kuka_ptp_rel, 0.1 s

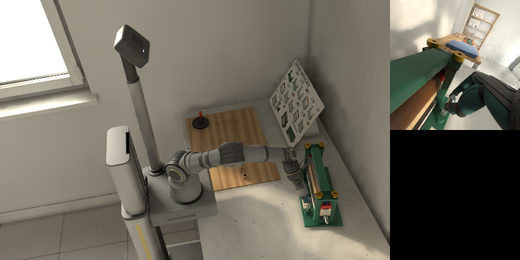R joints 36 54 46 95 89 -69 -21, 562 -127 855, 38 -5 -92, -17 -99 -2, 7, tips 13 24 105, 13 48 106, 6 38 53. Torso joints 540. Base. Camera 104 -1138 2283, 2 74 -67, 98 -13 -12

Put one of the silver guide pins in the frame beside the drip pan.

PTP_REL {A1 0.10, A2 -0.66, A3 0.20, A4 0.24, A5 0.19, A6 -0.20, A7 -0.08}
GRIP(10.7)
SET_thumb({thumb_x -0.1, thumb_y -2.0, thumb_z 0.0})
SET_index({index_x -0.5, index_y 2.9, index_z 0.0})
